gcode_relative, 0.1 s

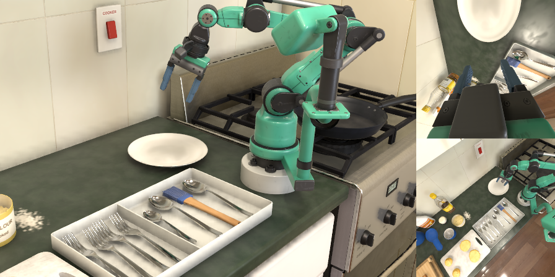R 220 -33 206, 34 -9 -94, -89 30 -35, 53. Camera 249 1118 591, -8 -91 -40, -100 7 3

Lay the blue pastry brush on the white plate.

G91 G1 X-5.6 Y19.4 Z-10.0 A-3.3 B1.8 C6.3 S47.0
